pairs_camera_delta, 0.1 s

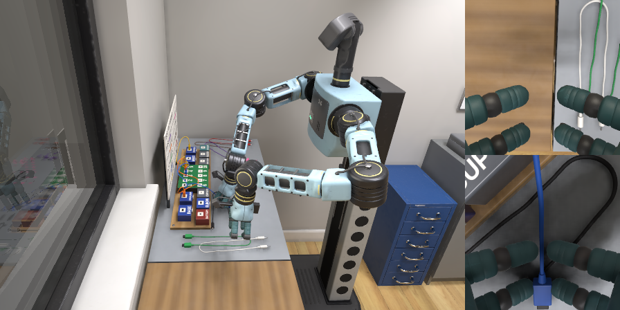R -32 205 1398, -20 79 58, 60 -37 71, 5, tips 19 -11 109, 19 11 109, -19 14 110, -19 -15 110. L 13 245 1045, -16 87 47, -6 -48 87, 20, tips 19 18 109, 19 -18 109, -19 -18 109, -19 18 109. Base. Camera 854, 4 -88 -48

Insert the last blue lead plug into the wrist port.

R: position x=+0 y=+0 z=+0 rotation rx=-0.1 ry=-0.1 rz=+0.1 grip=-5 thumb thumb_x=+0 thumb_y=+5 thumb_z=+0 index index_x=+0 index_y=-5 index_z=+0 middle middle_x=+0 middle_y=+0 middle_z=-2 ring ring_x=+0 ring_y=-1 ring_z=-1 | L: position x=+0 y=+0 z=+0 grip=+1 thumb thumb_x=+0 thumb_y=+0 thumb_z=+0 index index_x=+0 index_y=+0 index_z=+0 middle middle_x=+0 middle_y=+0 middle_z=+0 ring ring_x=+0 ring_y=+0 ring_z=+0 | base forward=+0 left=+0 turn_left=+0.0
